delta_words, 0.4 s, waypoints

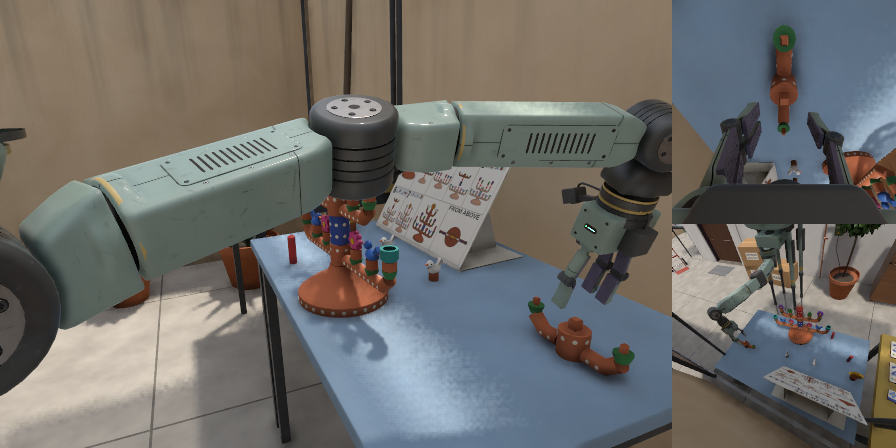R 350 299 579, -11 95 28, -94 0 -35, 61. Base. Camera 408, -1 29 96, 100 5 0

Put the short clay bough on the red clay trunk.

R left 1 down 78 away 1 tipnear 1
